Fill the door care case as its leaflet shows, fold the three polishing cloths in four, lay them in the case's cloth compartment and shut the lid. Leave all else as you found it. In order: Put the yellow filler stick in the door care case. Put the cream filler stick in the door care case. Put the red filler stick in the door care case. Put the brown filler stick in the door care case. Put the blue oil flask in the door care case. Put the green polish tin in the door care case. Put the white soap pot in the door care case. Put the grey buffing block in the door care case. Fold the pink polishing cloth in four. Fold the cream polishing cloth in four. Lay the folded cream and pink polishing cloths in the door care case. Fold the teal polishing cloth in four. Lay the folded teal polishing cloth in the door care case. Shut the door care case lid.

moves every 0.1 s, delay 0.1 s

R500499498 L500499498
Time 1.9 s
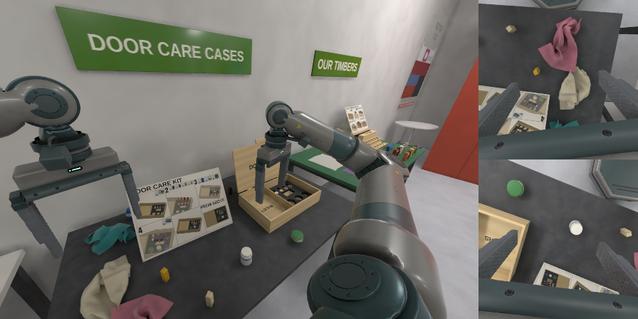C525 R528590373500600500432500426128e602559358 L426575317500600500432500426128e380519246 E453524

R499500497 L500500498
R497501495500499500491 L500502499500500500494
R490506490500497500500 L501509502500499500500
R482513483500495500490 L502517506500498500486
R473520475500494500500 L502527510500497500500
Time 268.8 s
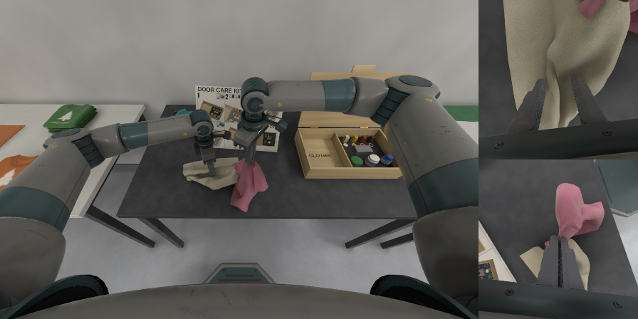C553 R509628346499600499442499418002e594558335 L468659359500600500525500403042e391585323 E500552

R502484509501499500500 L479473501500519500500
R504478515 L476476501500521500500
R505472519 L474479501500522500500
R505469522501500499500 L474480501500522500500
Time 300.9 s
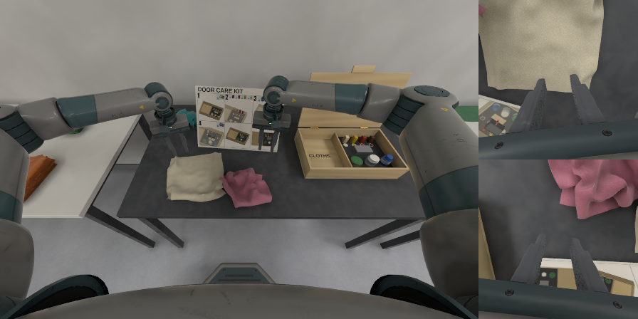C553 R531639370500600500402500520039e606561330 L437643370500600500407500462039e372563316 E500552

R541497491500511499500 L512487494500497500500
R530498493499508499500 L510490495500498500500
R519498495 L506494496
R509499497500502500500
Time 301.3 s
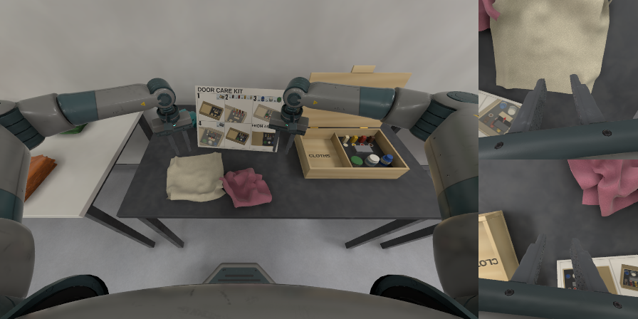C553 R545638368500600500405500532039e617561324 L441639368500600500409500459039e373561317 E500552

R504499498500501500500
R501499499 L500499499
R500499499
hold
hold
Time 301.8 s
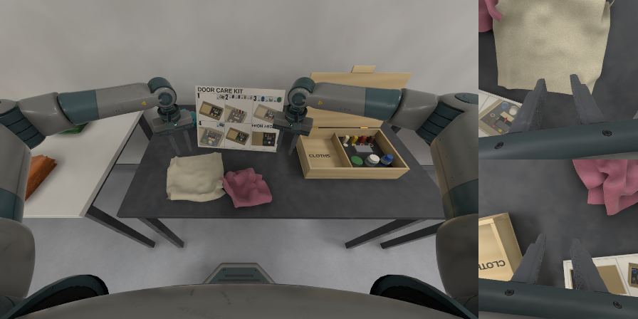C553 R547638367500600500406500534039e619561323 L442638367500600500409500458039e373561317 E500552

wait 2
R499499500
hold
R499500499
hold
L500499499
R500499499
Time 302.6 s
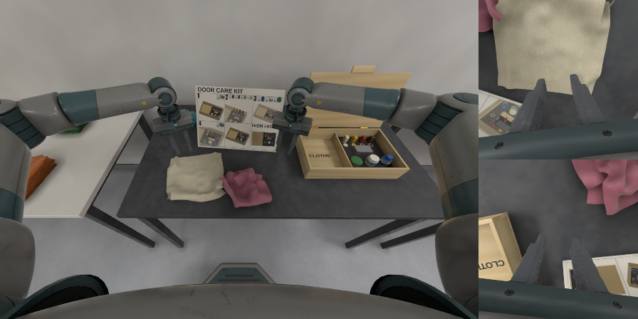C553 R547638367500600500406500534039e619561323 L442638368500600500409500458039e373561317 E500552

hold
L501499499
R499499499 L503500499
R498500499 L509501499500501500500
R495502498 L518503499500502500500
R492504498500499500500 L527506499500503500500
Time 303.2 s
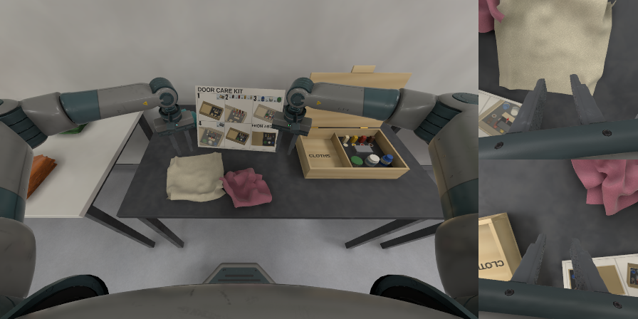C553 R546638367500600500406500534039e619561323 L443638368500600500409500459039e374561318 E500552

R488507497500498500500 L534508499500504500500
R485509497500497500500 L538509499500505500500
R482511496500497500500 L540509499500505500500e531506519
R480511495500497500500 L541509499500505500500e533506519
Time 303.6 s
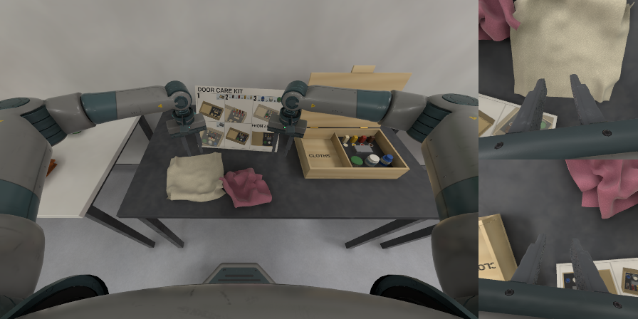C553 R542641367500600500405500532039e616563325 L455641368500600500407500463039e381564323 E500552

R479512495501497500500 L541508499500505500500e533505518
R479511496501497500500 L541508499500505500500
R480511496501497500500 L541509499501505499500
R483509497 L538509499501505499500
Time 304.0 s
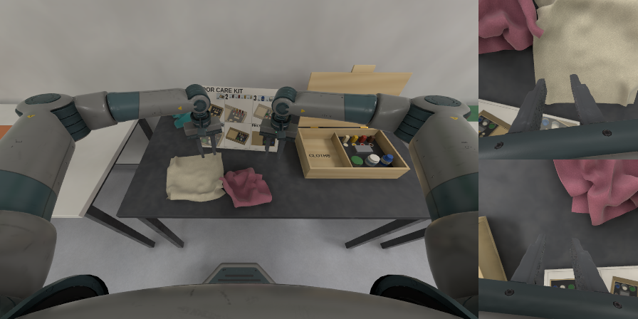C553 R535645366500600500404500529039e611565327 L468644368499600499405499469039e392565329 E500552

R487507497500498501500 L535508499500504499500
R491504498 L528506498500503500500
R495502498 L519504498500502500500
L510501499
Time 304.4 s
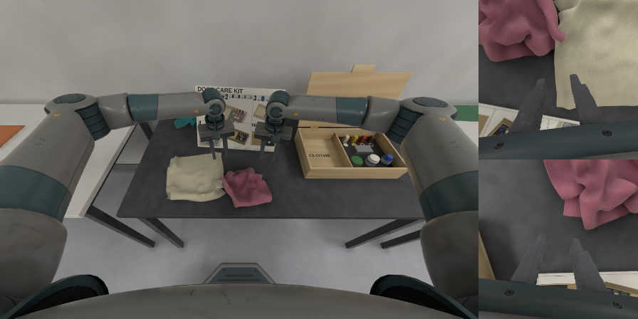C553 R531647365500600500404500527039e607567329 L480647367500600499404500473039e402567333 E500552

hold
L501499499
hold
hold
hold
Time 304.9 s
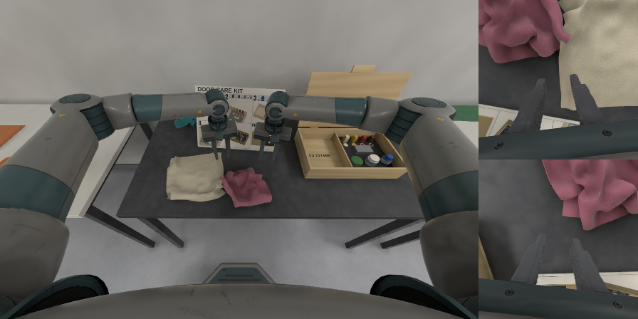C553 R530648365500600500404500526039e607567329 L481648367500600499404500474039e404568334 E500552

R500501498500499499500
R500504495
R500510490500498499500
R501517485500497499500
R502524481499495498500
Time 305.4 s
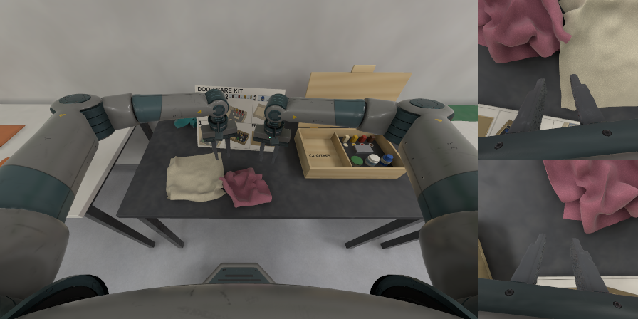C553 R530650363501600500403501525039e607568329 L481648367500600499404500474039e404568334 E500552

R502528479499494498500
R502528480499495498500
R501526483500496498500
R500524488
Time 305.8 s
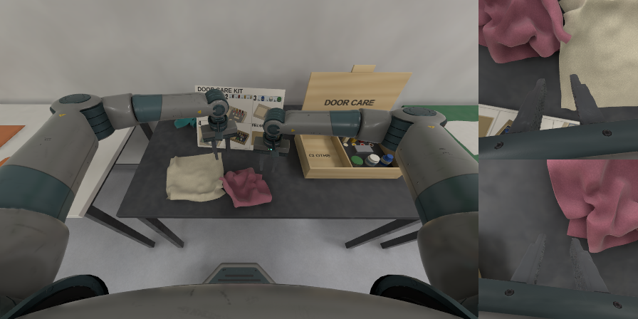C553 R531659357503600499402503519039e607573328 L481648367500600499404500474039e404568334 E500552

R500521492
R500518496
R499515497
R499511498
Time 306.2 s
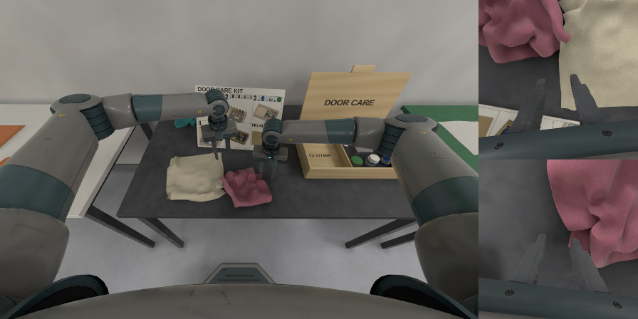C553 R531667355504600499402504518039e606577327 L481648367500600499404500474039e404568334 E500552

R499507498
hold
hold
hold
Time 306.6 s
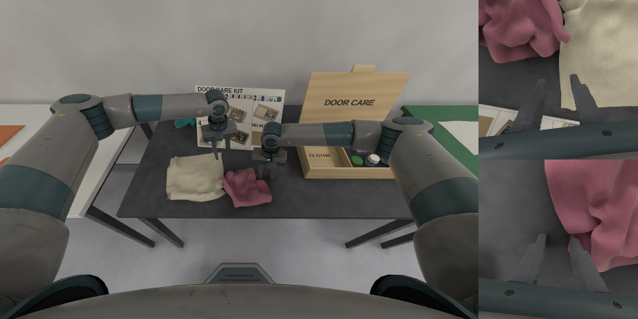C553 R531669354504600499402504518039e605579327 L481648367500600499404500474039e404568334 E500552

hold
R500500499
R500501499
R500502499
R501502500
R505502503
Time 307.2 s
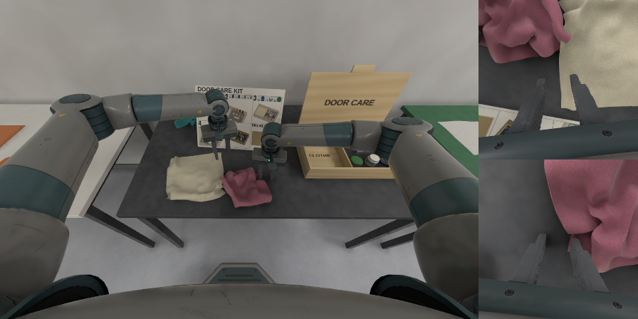C553 R531670354504600499402504518039e605580327 L481648368500600499404500474039e404568334 E500552

R510501507
R515501510
R516500511
R516500510
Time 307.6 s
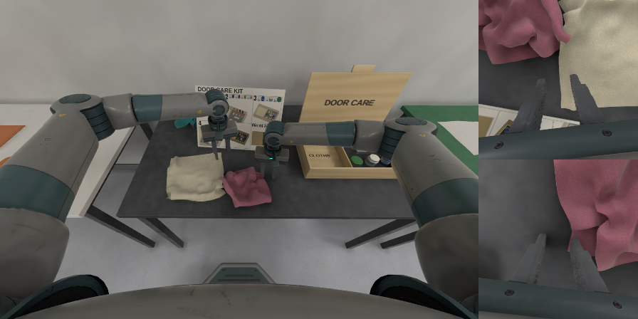C553 R534670357503600499402503517040e607579326 L481648368500600500404500474039e404568334 E500552

R516500510
R516500511
R516500511
R516500511
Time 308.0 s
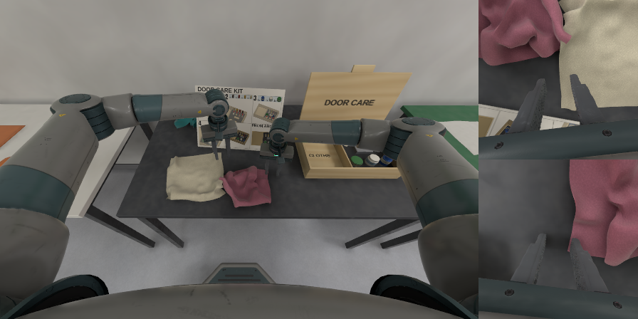C553 R539670361503600499402504517040e610578325 L481648368500600499404500474039e404568334 E500552

R516500511
R516500511
R516500511
R516500511
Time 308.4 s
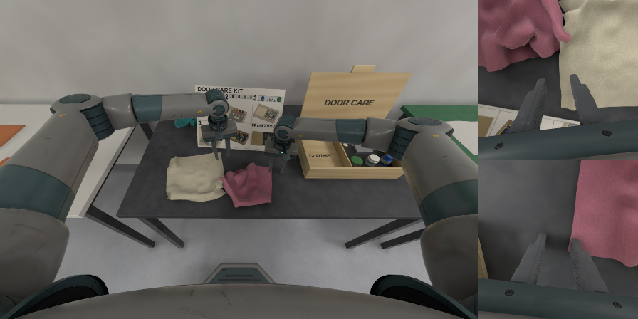C553 R544670365503600499402504517040e612577324 L481648368500600500404500474039e404568334 E500552

R516500511
R515500511
R515500511
R515500511
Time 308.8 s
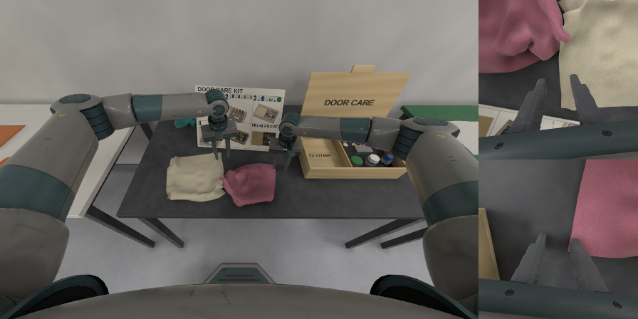C553 R549670368503600499402504518040e614577323 L481648368500600500404500474039e404568334 E500552

R516500511
R516500511
R515500511
R511500508
